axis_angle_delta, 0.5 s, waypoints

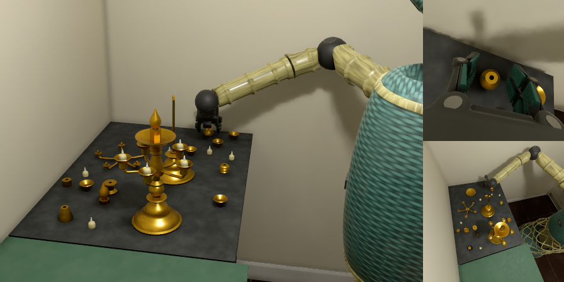R 825 -536 48, 26 -66 -70, -93 -37 0, 63. Camera 98 1031 772, 38 -83 -42, -90 -43 3

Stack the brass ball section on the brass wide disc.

position: 0.1 -0.3 -1.5; rotation: 0.10 -0.55 0.83 0.1
